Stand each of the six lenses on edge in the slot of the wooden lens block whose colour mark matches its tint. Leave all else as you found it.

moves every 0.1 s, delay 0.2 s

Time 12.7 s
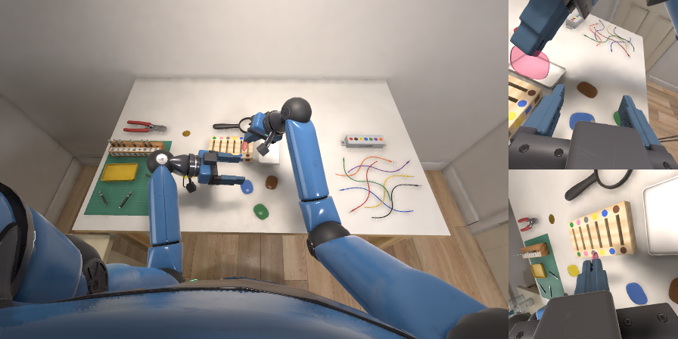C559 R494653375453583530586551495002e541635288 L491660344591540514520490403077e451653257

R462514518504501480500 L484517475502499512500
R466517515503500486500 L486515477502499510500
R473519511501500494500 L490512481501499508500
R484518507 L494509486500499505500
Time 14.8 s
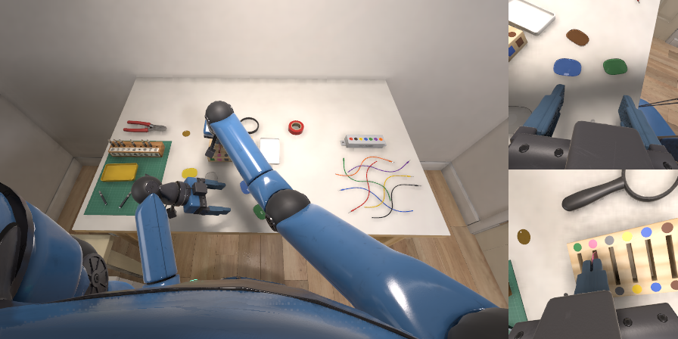C559 R471672385486592536598517495002e522620296 L481671327577561518524498403077e455652241

R500505500
hold
hold
hold
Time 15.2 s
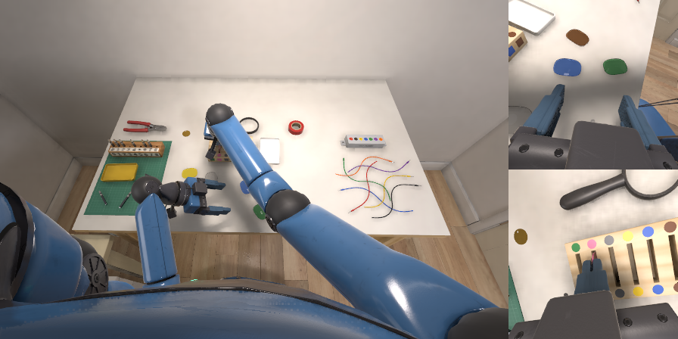C559 R471673386485592536598518495002e522620297 L481671327577561518524498403077e455652241

R500500501500500500500
hold
hold
hold
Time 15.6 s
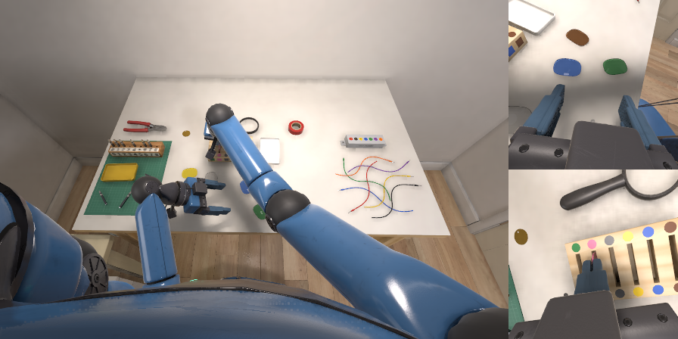C559 R471673386485592536598518495002e522620296 L481671327577561518524498403077e455652241

hold
R500500499500500500511
hold
hold
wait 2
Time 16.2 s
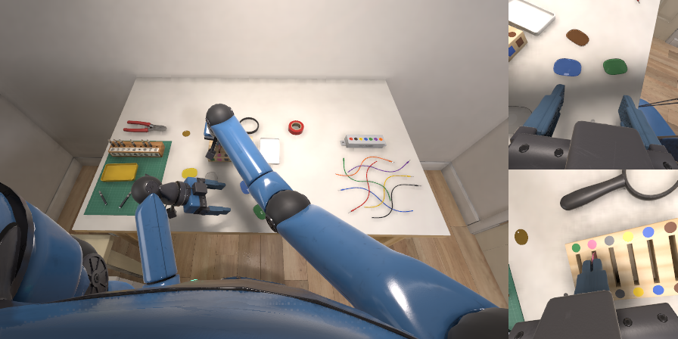C559 R471673386485592536598518495010e522620296 L481671327577561518524498403077e455652241

hold
R501497500 L502499501
R503488500 L509497506500502502500
R508478499 L518495511500504505500
R516466499499500501500 L528492517500506507500
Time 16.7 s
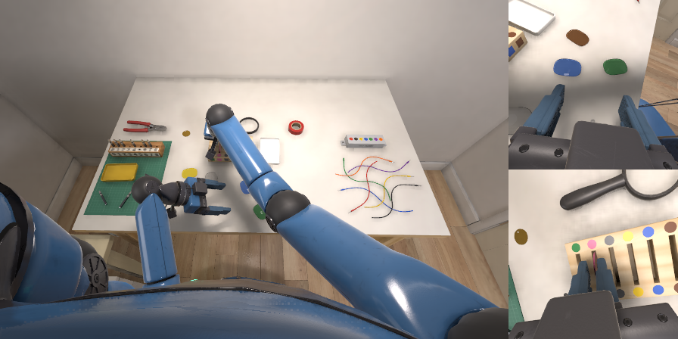C559 R472672385485592536598518495013e522621296 L482670328577561518524498403077e455652242

R525460499498499504500 L536492521499508509500
R535462498497498511500 L542493524499509510500
R542468497495497517509 L544496526500508510500
R544476497493496521500 L545501526500508509500
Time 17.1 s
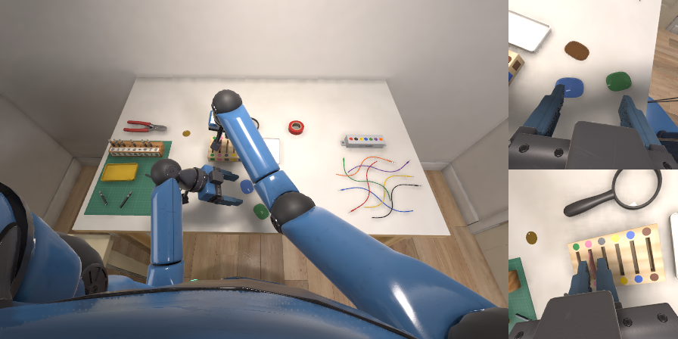C559 R480657385480592535597522496013e530624296 L495668336571570509514499401077e453653258

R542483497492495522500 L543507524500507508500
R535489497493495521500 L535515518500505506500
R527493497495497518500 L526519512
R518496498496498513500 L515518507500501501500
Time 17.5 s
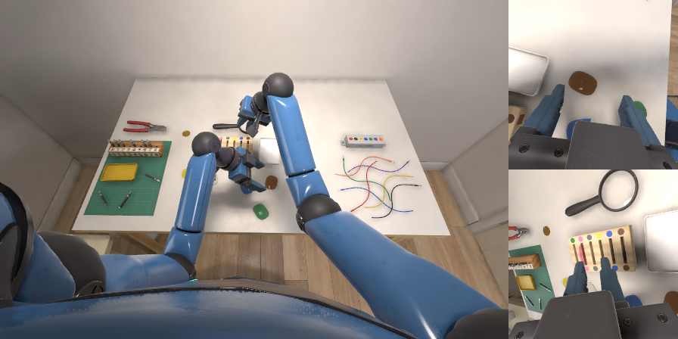C559 R498647383451584524586551498022e545628297 L514669346562579502502500400077e458650274

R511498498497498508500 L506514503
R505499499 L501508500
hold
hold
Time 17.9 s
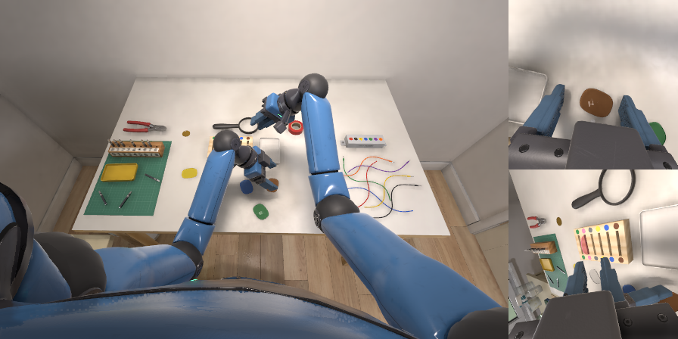C559 R505646383437575518576565497022e551629298 L520676349560580500500500400077e460650276

L503500492500502500500
L506501483500505501500
L509504478500506501500
L509507477500504500500
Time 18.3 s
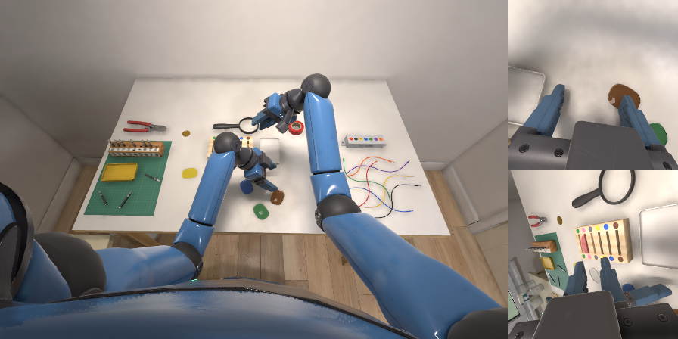C559 R505646383437575518576565497022e551629298 L521677347560580499498500400077e460650274

L508510480500502500500
L505511487
L503510493
L501508497500500500477
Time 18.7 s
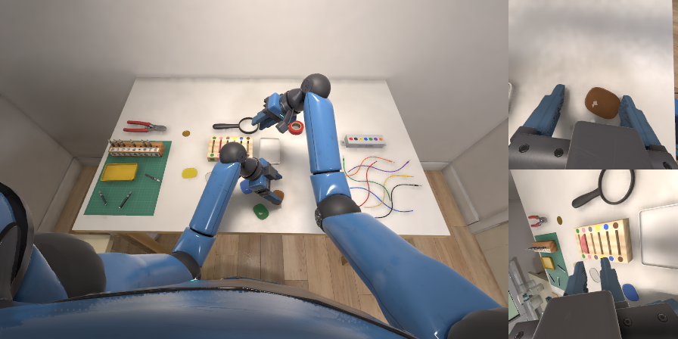C559 R505646383437575518576564497022e551629298 L525680338559580496493500400077e459652268

hold
hold
hold
hold
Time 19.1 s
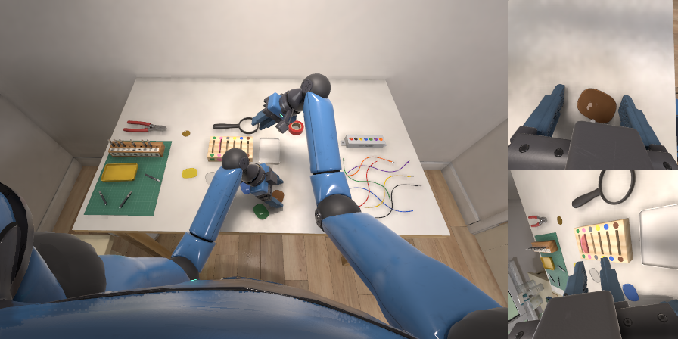C559 R505646383437576518576564497022e551629298 L525683337559580496493500400066e458652268

hold
R501500499 L500500501
R503500495500501502500 L498491503
R507500490500502504500 L496479506500500499500
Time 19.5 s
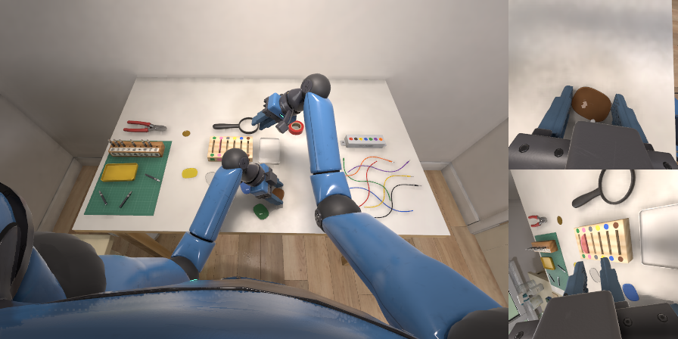C559 R505646383437576518576564497022e551629298 L525683336559580496493500400056e458652268

R511501483500504507500 L491467513498498493500
R510501484500504506500 L490470514498497491500
R505500491 L494485508499498495500
R501499498500500501500
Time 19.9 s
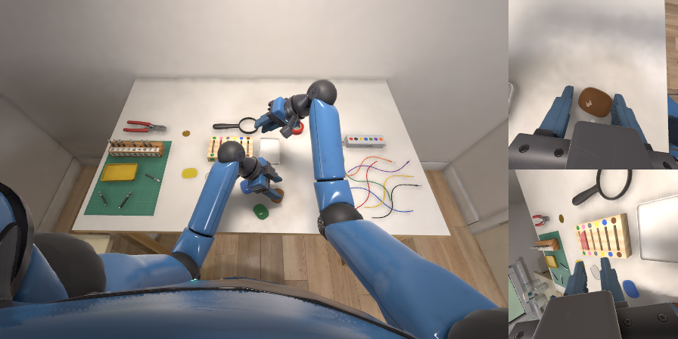C559 R509647377433571521571570494022e554635290 L522672341565576496495499400054e458651271

hold
hold
R500500500
L501501498500501501523
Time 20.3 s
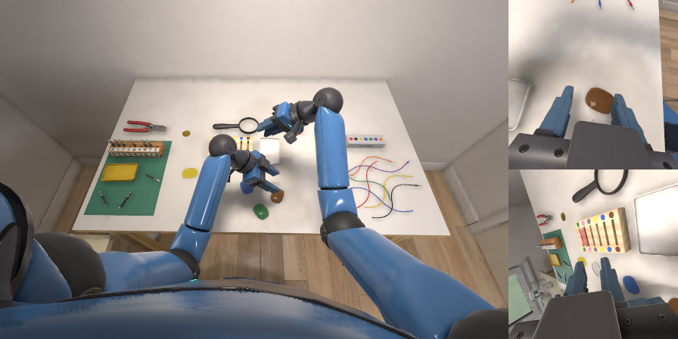C559 R510646376432570521570571494022e555636290 L522671342566575496496498400054e458651272

L502504495501503502500
L504507493501506503500
L506510490501508504500
L506511490502508505500
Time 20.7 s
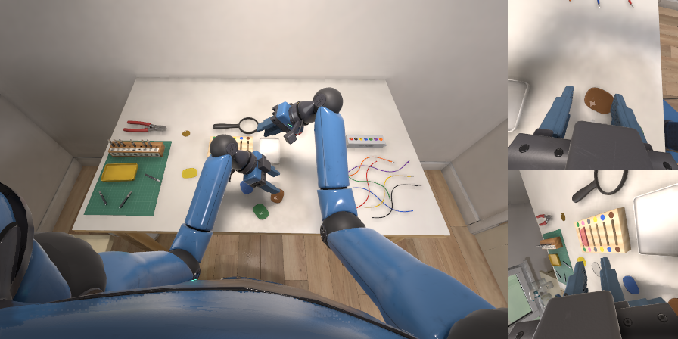C559 R509646376432570521570571494022e555636290 L522672340565576494493499400057e459651272

L505509491502507504500
L503505493501505503500
L501502497
hold
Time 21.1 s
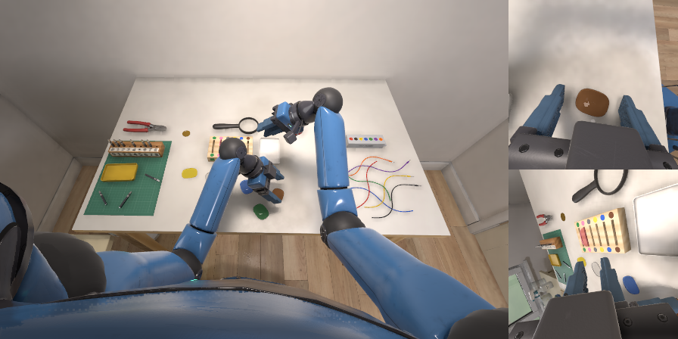C559 R509647376432570521570571494022e555636290 L524676336559580489482500402077e460651272

L500500500
hold
L501502499
L503507499500501500500
L504511499
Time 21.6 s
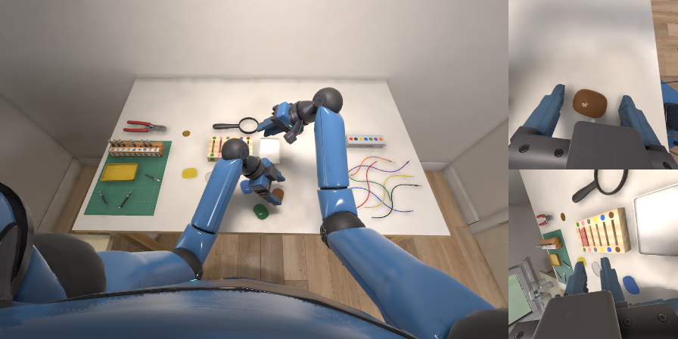C559 R509646376432570521570571494022e555636290 L525676336558581489481500402077e460651272

L502512500500501500500
L500511500500501500492
L500507500
L500504499500500500477
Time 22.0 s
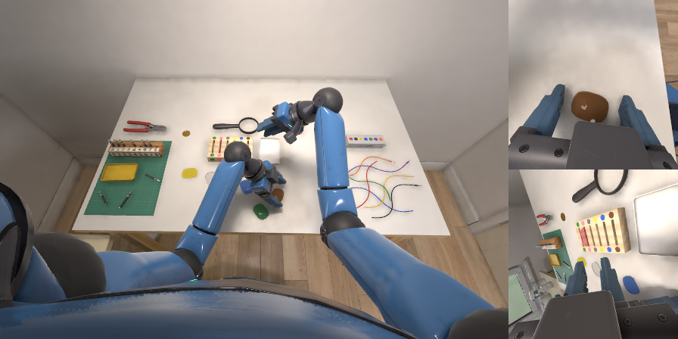C559 R509646376432570521570571494022e555636290 L526681336558581488479500402077e460651272

hold
L500501500
hold
L500501501500500500497
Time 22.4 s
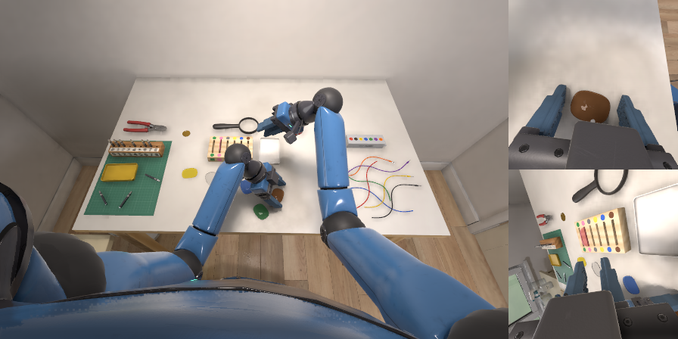C559 R509646376432570521570571494022e555636290 L526683336558581487479500402059e460651272

hold
R501500499 L500497501
R503500495500501502500 L498487502
R506500490501502504500 L495475507500499497500
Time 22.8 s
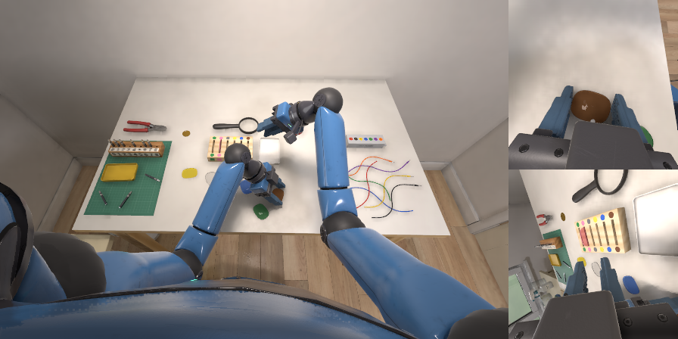C559 R509646376432570521570571494022e555636290 L526683336558581487479500402055e460651272

R508500485501503506500 L489465515498496492500
R510501482501504507500 L484462522496494486500
R511502481501504508500 L481466526495493480500
R510504480501504508500 L480472528494492477500
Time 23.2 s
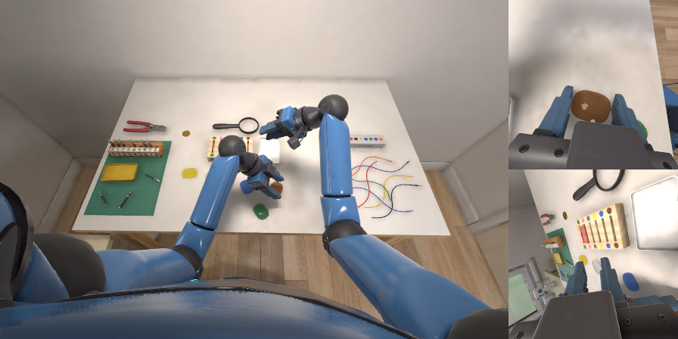C559 R512647371428565524565575492022e557641282 L522671341565575488483500401055e459650276

R509504480501504509500 L480477528494491476500
R507505481501504509500 L482481526494491477500
R503507485501504508500 L485485522495492480500
R499507489500503506500 L487489517496494484500
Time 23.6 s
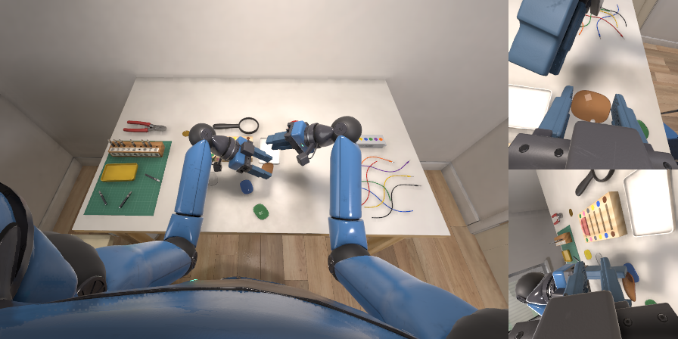C559 R517648363422555530554583489022e560647269 L514659352587548493494495400055e454649280

R496506495 L491493512497495488500
R496504500500500501500 L494496508498497493500
R497502501 L497498504499499497500
hold
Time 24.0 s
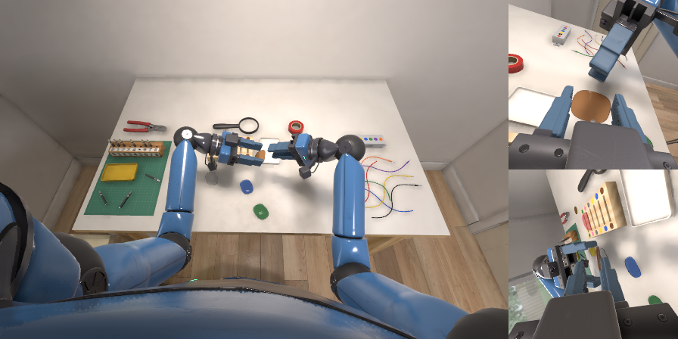C559 R516651359420549533548587488022e560649264 L509655359596527498501489401055e452649281

hold
hold
hold
L501500499
hold
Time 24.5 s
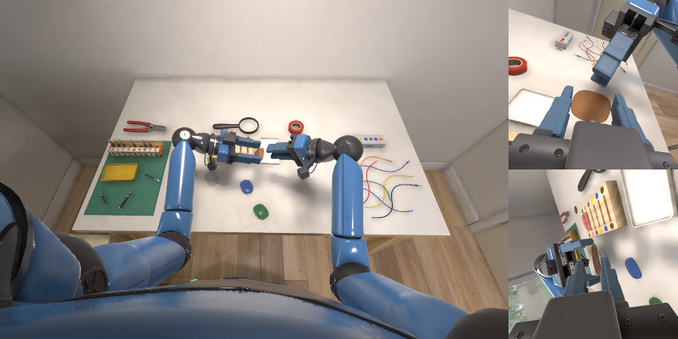C559 R516651359419549533548587488022e560649264 L508654360597526499501489401055e452649282

hold
R496503502
R491506504500501501500
R488507504
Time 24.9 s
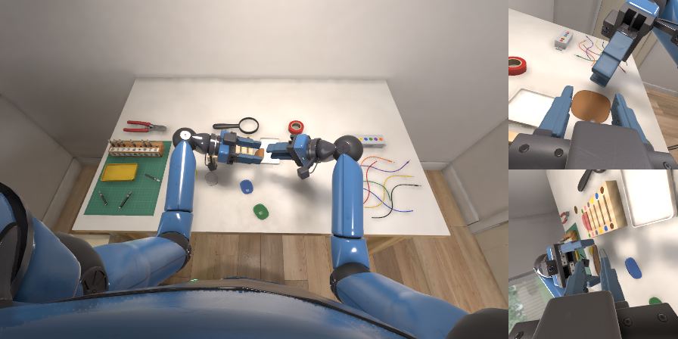C559 R515652360419549533548587488022e559649264 L508654360597526498501489401055e452649281

R489506503499500500492
R493505503
R496503502500500501478
hold
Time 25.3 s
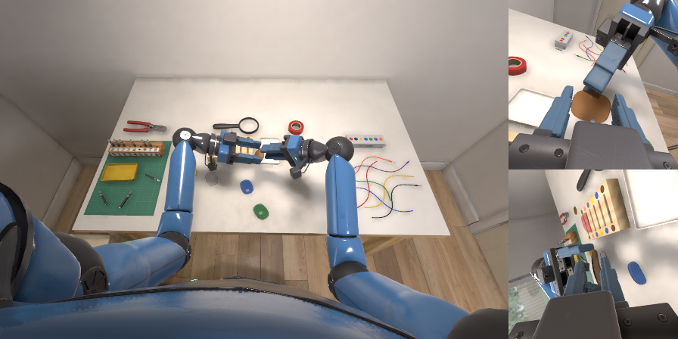C559 R511655361419549533547587487022e559648265 L509654360597526498501489401055e452649281

hold
hold
L500500499500500500510
hold
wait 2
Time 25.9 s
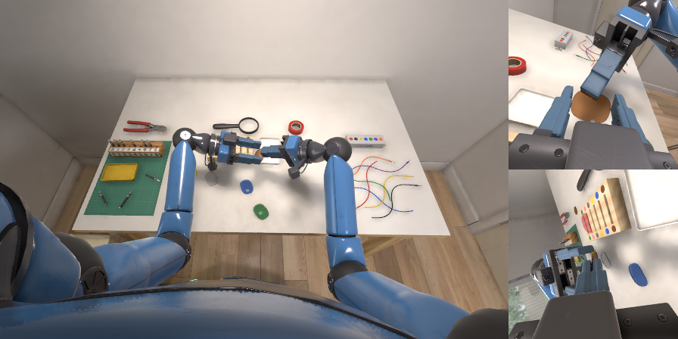C559 R510655361419548533546588487002e558649265 L509655360597526498501489401055e452649281

hold
hold
R500498500 L499499500
R505492502500500499500 L491497497
R509485506500500497500 L483495492500499501500
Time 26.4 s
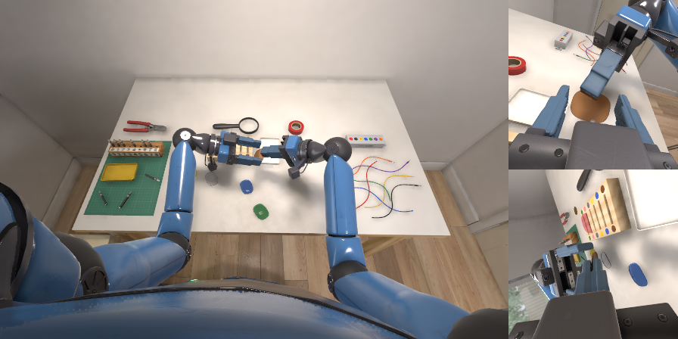C559 R510655361419548533546588487002e558649265 L509655360597526498501489401065e452649281

R505484511500499490500 L483497482499495505500
R498486515500498482500 L488501473498491511511
R492491517499498477500 L494505469498489515500
R491495517499498475500 L500508469497487518500
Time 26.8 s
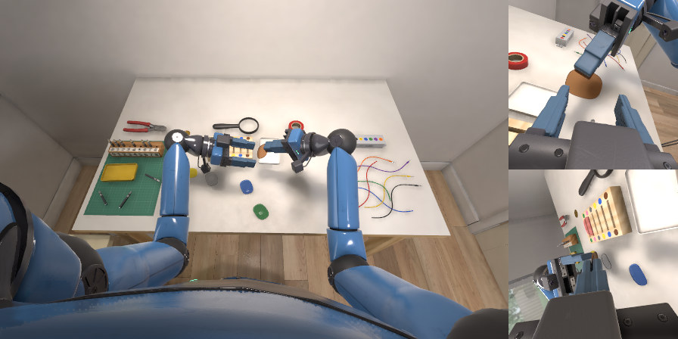C559 R512650365424556533556582488002e557645273 L502654354595531503507488401065e451651271

R490499516499498475500 L504510470497486519500
R489501517500498476500 L505511471497486518500
R488503518500498476500 L507514471497486518500
R486507518499498476500 L508516470497486518500
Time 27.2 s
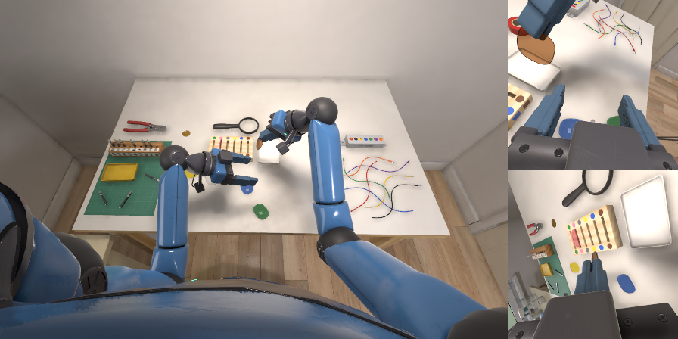C559 R508648373448580529582556489002e549637287 L503657341580556519530489405076e452653253

R483514519499498477500 L508518472497487517500
R482522521500498479500 L509521474498489515500
R484529517501498487500 L510525479499492511500
R489532511 L510526485499495507500
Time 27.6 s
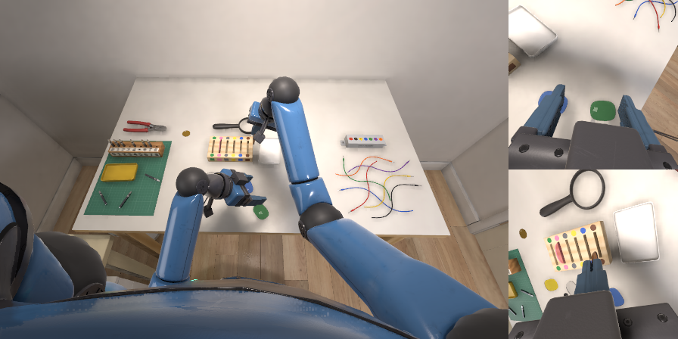C559 R502653381479594527597524492002e537627297 L506665328557576531551496414076e446652240

R495527505 L508523492
R498519501 L506516497
R499511500 L503509499
hold
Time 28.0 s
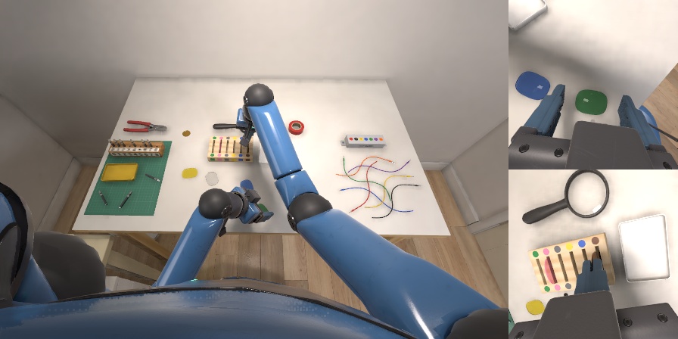C559 R498665385486595527598517493002e535626296 L510675323548581534557500418076e442651237

R500500500
hold
hold
hold
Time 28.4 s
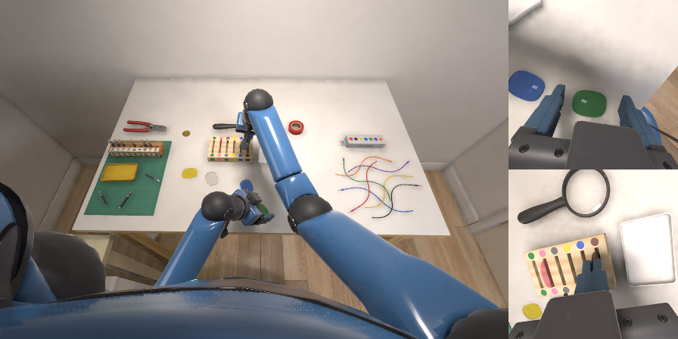C559 R497667385485595527598517493002e535627296 L510676323549581534557500418076e442651237

hold
L500499501
hold
hold
hold
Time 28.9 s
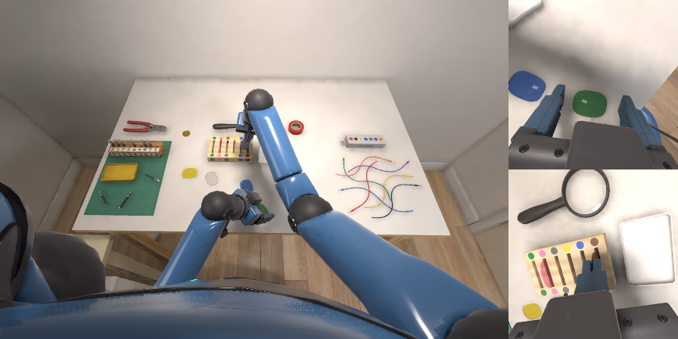C559 R498667385485595527598517493002e535627296 L510676323549581534557500418076e442651237

R500501500 L500501500
R500503500 L501503501500499500500
R500504500 L502505501
R500505500 L502505501500499500500
R500505500 L501504501
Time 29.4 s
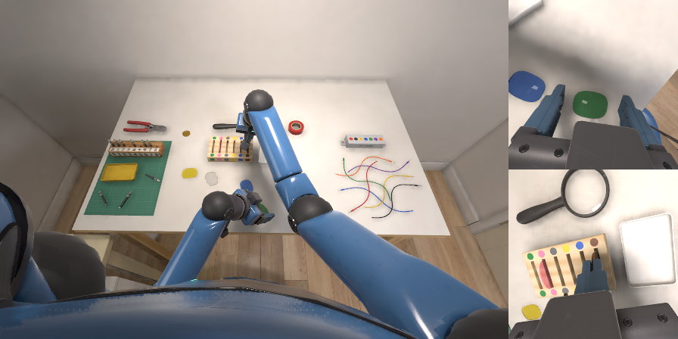C559 R497668385485595527598517493002e535627296 L511678323548581534557500418076e442651238

R500505499 L501504500
R500505499 L501505500
R500506500 L501505500
R500506500 L500505500
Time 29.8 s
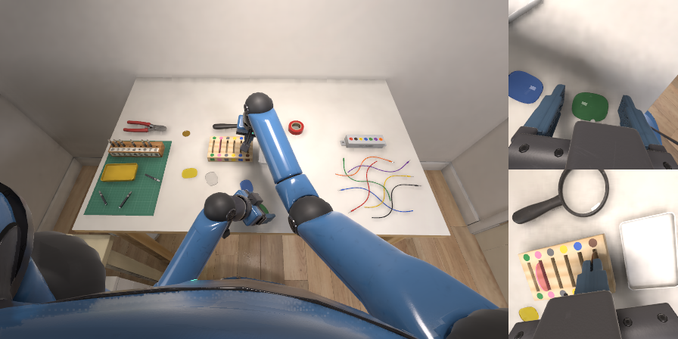C559 R497670385485595527598517493002e535627296 L511680324548581534558500418076e442651237

R500505500 L500505500
R500505500 L500505500
R500505500 L500504500
R500504499 L500503500
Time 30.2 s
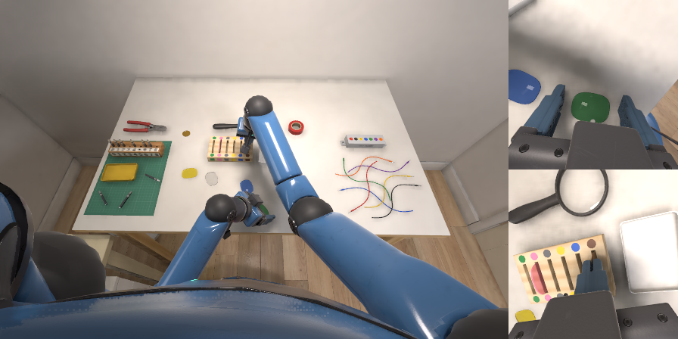C559 R497673385485595527598517493002e535627296 L511682324548581534558500418076e442651237

hold
hold
hold
R500502500499500500511 L500501500500500501477
hold
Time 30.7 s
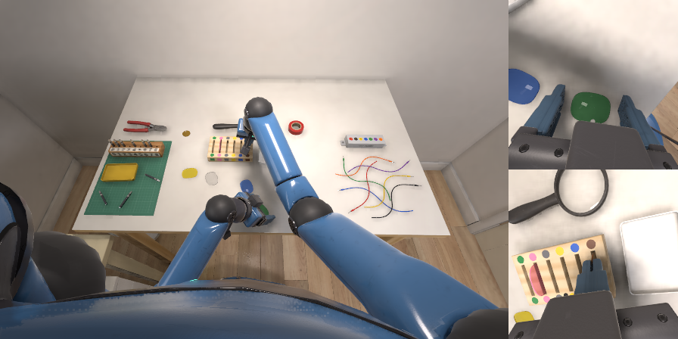C559 R497673386485595528598518493002e535628296 L511683324548581534558500418076e442651237

hold
hold
L499501501500500500500
hold
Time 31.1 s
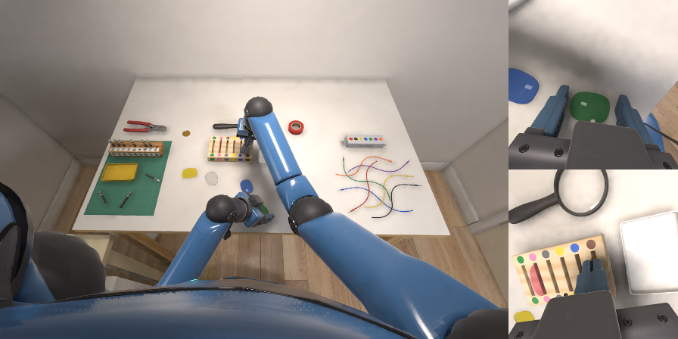C559 R497673386485595528598518493002e535627296 L512683324548581534558500419055e442651238

hold
R500500500 L500501500
R501494499 L500497500
R502485498 L498488501
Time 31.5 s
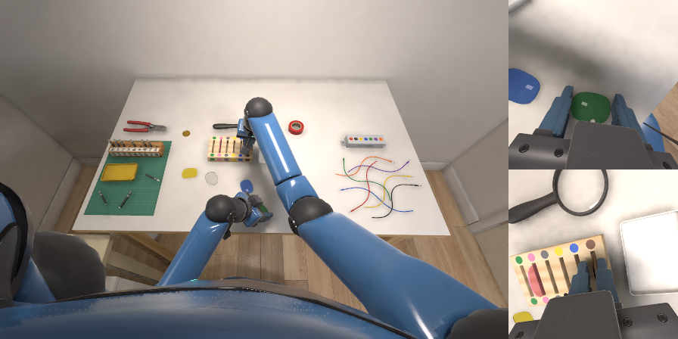C559 R497674385485595527598517493013e535627296 L511683324548581534558500419055e442651237

R503474494 L494478506500500499500
R505464488500500502500 L489473511501501496500
R505463480498499507500 L485472516502502493500
R504468472496497515500 L483475518502502490500
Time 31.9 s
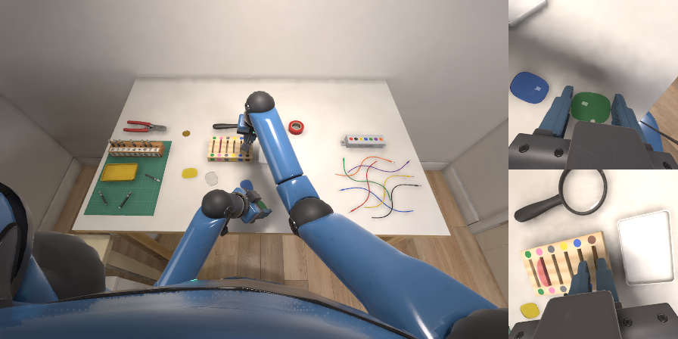C559 R499663383484595527598519493013e536629294 L509675326550579534557499418055e444651238

R502476469495495521509 L483480519503503488500
R500484470495494523500 L483483519503504487500
R498489473495494523500 L483484520503504485500
R496493474495495523500 L481485521503504484500
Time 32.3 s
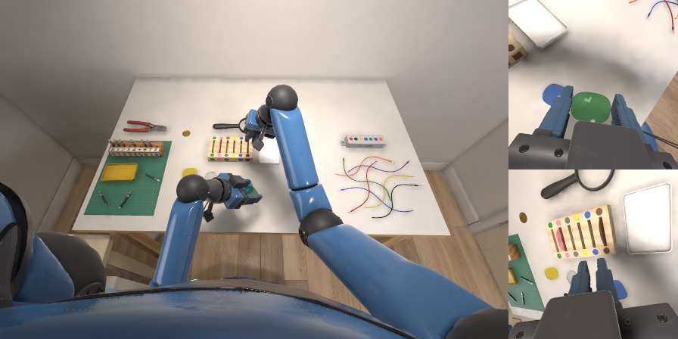C559 R500652370457588520590544497013e544635289 L501665334565568534553492415055e450652240

R494495475495495523500 L479485522504504483500
R493497476495494523500 L478485522504504482500
R493499478495495522500 L480487521504504482500
R492501481496496519500 L483489519504504484500
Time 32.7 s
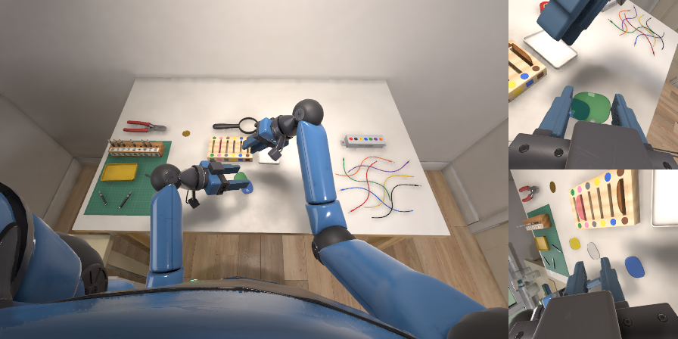C559 R497650359429569510570572500022e551641281 L492658344582547532544484411055e453653248

R490503486497496515500 L486492514503503488500
R490505491498498510500 L490495509502502492500
R492504495499499505500 L494497505501501495500
hold
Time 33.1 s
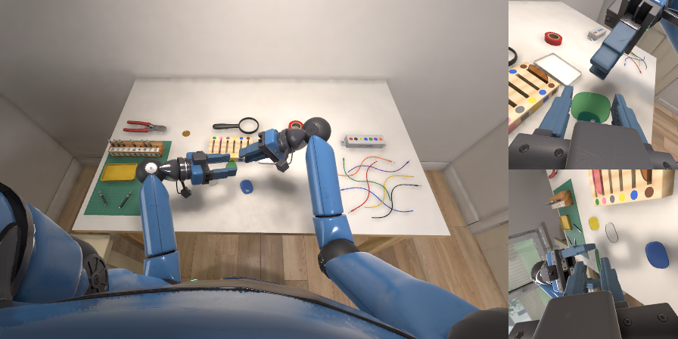C559 R493651353414552504552586499022e553644275 L486655350591528530536481409055e451653256

R499500500
hold
hold
R494503500
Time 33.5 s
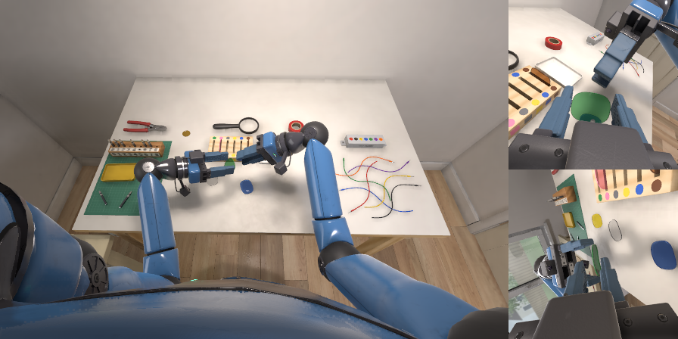C559 R492652352414551503551586499022e553644275 L485654351592527530535480409055e451653257

R488506500499500501500
R487508500
R488507500500500500492
R491505500
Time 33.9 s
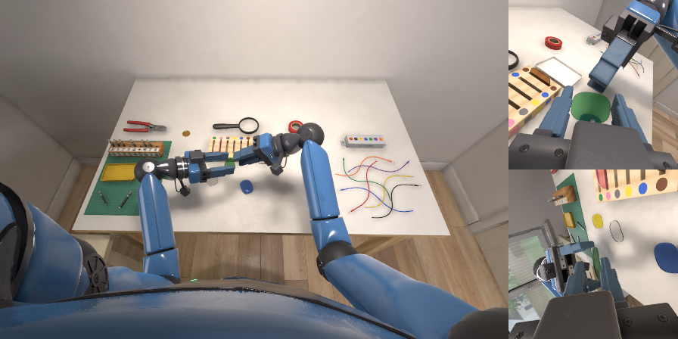C559 R488654353413550502550587498022e552644275 L485655351592527530536480409055e451653257

R495503500500500500478
hold
R499500499
hold
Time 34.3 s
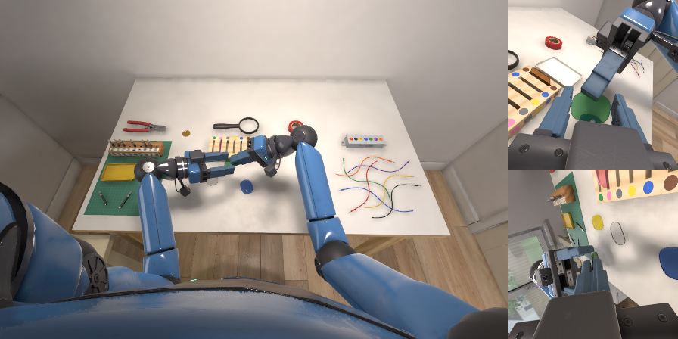C559 R486655353413550502550587498002e551644275 L485655351592527530536480409055e451653257

L501499500500500500510
hold
hold
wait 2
R500500500 L500500500
